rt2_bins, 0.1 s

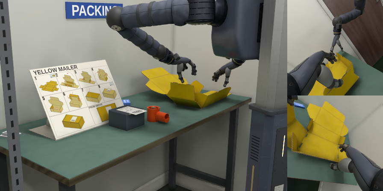R 438 -226 116, 1 1 -100, 99 15 1, 68, tips 23 44 125, 21 130 107, 4 124 114, -13 131 104, -31 125 83. L 432 18 178, 6 -41 -91, -12 90 -42, 62, tips 14 -8 124, 24 -85 125, 7 -86 125, -10 -40 66, -22 -39 59. Base. Camera -991 974 486, 87 -43 -23, -44 -90 0

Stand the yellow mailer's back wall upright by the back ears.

0 128 128 128 128 128 128 73 128 128 128 128 128 128 128 128 128 128 128 128 128 128 128 128 127 128 128 128 128 89 128 128 128 128 128 128 128 128 128 128 128 128 128 128 128 128 128 128
